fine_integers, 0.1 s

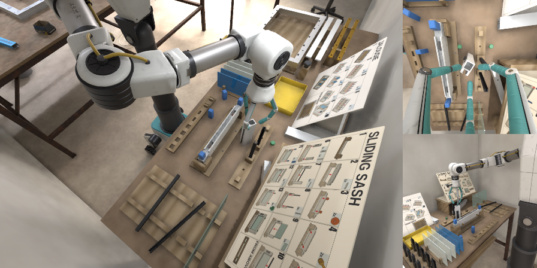R 589 -124 985, 0 0 -100, 82 -57 0, 48, tips 0 -31 200, 26 15 199, -26 15 199. Base. Camera 668 -545 1590, -31 40 -86, 86 51 -7
58868,-12354,98531,27794,14569,-16,4800,0,-3072,19952,2617,1497,19924,-2609,1547,19912,0,0,0

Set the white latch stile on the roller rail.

58703,-12150,96105,27798,14576,-29,4802,0,-3077,19948,2625,1501,19917,-2618,1550,19906,8,-4,2
